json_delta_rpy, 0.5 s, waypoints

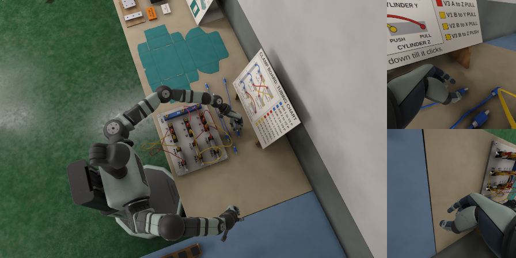R 496 -343 940, 64 -38 -67, -18 78 -60, 13, tips 13 22 105, 13 58 106, 5 36 62, -8 34 56. L 677 102 844, -12 -70 -70, -99 17 1, 13, tips 12 -22 104, 13 -57 106, 6 -37 62, -8 -34 55. Base. Camera 315 -369 2408, 8 33 -94, 94 -33 -4

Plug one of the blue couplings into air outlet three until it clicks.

{"right": {"position": {"x": 0.3, "y": -0.6, "z": -0.4}, "rotation": {"roll": 0.1, "pitch": 0.0, "yaw": 0.0}, "thumb": {"thumb_x": 0.0, "thumb_y": 0.2, "thumb_z": -0.3}, "index": {"index_x": -0.8, "index_y": -0.1, "index_z": 0.4}, "middle": {"middle_x": 0.0, "middle_y": -0.2, "middle_z": -0.8}, "ring": {"ring_x": 0.0, "ring_y": 0.7, "ring_z": 0.3}}, "left": {"position": {"x": 3.1, "y": -12.9, "z": -33.7}, "rotation": {"roll": 0.0, "pitch": 0.0, "yaw": 0.5}, "thumb": {"thumb_x": -0.1, "thumb_y": 0.1, "thumb_z": 0.0}, "index": {"index_x": -0.2, "index_y": -0.5, "index_z": -0.1}, "middle": {"middle_x": 0.0, "middle_y": 0.0, "middle_z": 0.1}, "ring": {"ring_x": 0.0, "ring_y": 0.1, "ring_z": -0.7}}}
